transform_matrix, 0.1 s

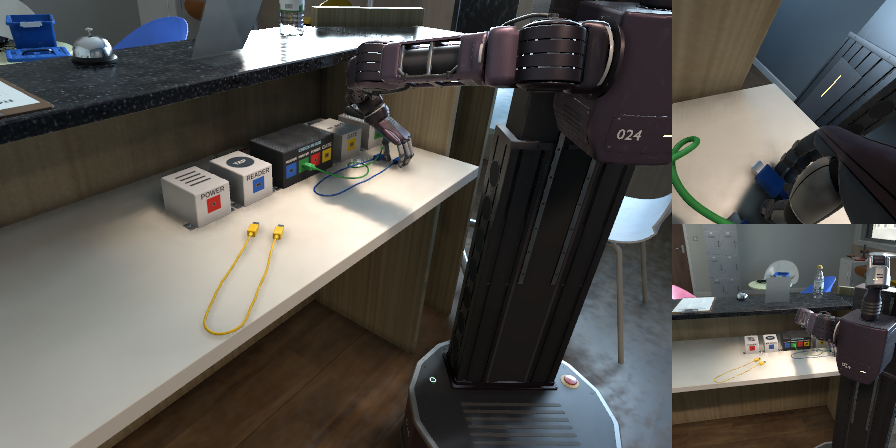R -349 -305 763, -10 5 -99, 44 90 0, 26, tips 13 20 105, 18 59 105, 3 59 105, -11 60 102, -24 61 92. Base. Camera 830 -510 1257, -86 4 -51, 2 100 4
matrix: -0.893 0.440 -0.096 -0.349 0.437 0.898 0.051 -0.305 0.108 0.004 -0.994 0.763; gripper: 0.026; thumb: 0.013 0.020 0.105; index: 0.018 0.059 0.105; middle: 0.003 0.059 0.105; ring: -0.011 0.060 0.102; little: -0.024 0.061 0.092
base: 0.000 0.000 0.000

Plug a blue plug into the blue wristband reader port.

matrix: -0.893 0.439 -0.097 -0.349 0.436 0.898 0.048 -0.306 0.108 0.001 -0.994 0.762; gripper: 0.024; thumb: 0.013 0.023 0.105; index: 0.018 0.056 0.105; middle: 0.003 0.057 0.106; ring: -0.011 0.057 0.102; little: -0.023 0.059 0.092
